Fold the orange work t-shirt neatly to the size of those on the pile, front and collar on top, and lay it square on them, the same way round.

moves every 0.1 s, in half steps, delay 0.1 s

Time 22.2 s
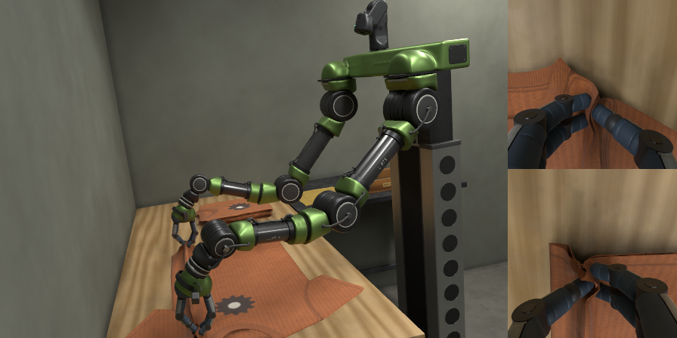C511 R418645652493600499594507534000t500494644i512506646m488506646e522610671 L448645500493600499401493490000t500508645i512491646m488490646e547595541

R499426501498500513500 L497426500498500513500
R499424501497500514500 L497422500497500514500
R497420503497500514500 L497420500498500515500
R496418501497500517500 L497418500497500517500
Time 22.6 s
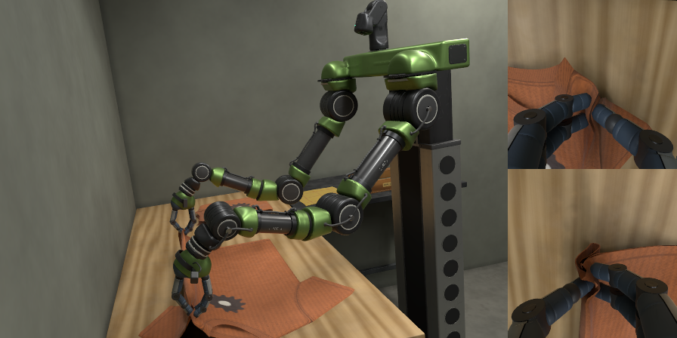C511 R418632652485599497593515534000t500494644i512506646m488506646e522610671 L447632500485599497402485490000t500508645i512491646m488491646e548596542

R494416500496500520500 L494416500495500518500
R492414500496500520500 L492414500496500520500
R492412500495500521500 L492412500498500521500
R490410501495500521500 L492408500496500523500
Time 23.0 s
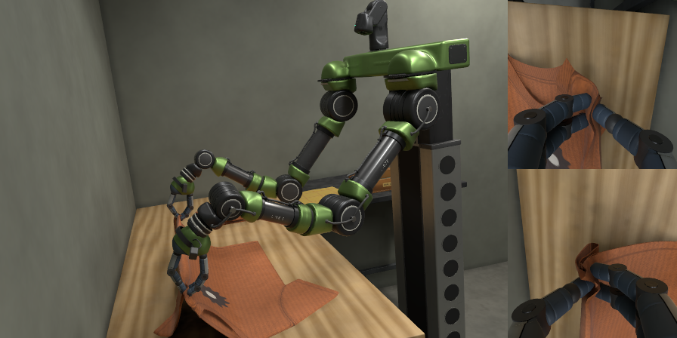C511 R416617652474596495590526534000t500494644i512506646m488506646e522609671 L445617499474596495404474490000t500508645i512491646m488491646e549597542

R489410500495500524500 L490408498495500524500
R489410500495500524500 L489410500495500524500
R489414500496500523500 L489416500496500523500
R490422501496500520500 L492424500495500521500
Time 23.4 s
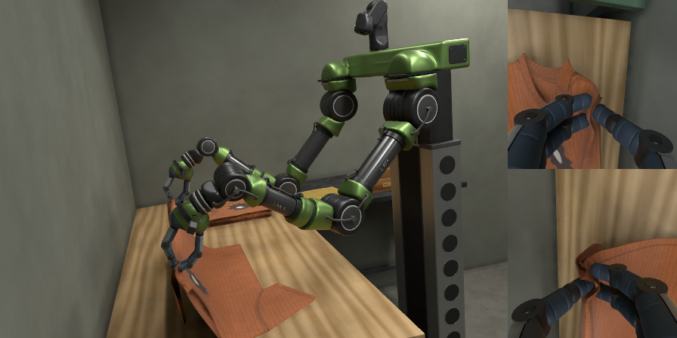C511 R413601651460592492586540533000t500494644i512506646m488506646e520608671 L443601499460592492409460491000t500508645i512491646m488491646e549597541

R490434501497500517500 L493432501495500518500
R493446501498500515500 L494444500497500517500
R494456500498500513500 L496454501498500513500
R497468500498500510500 L497468500500500508500
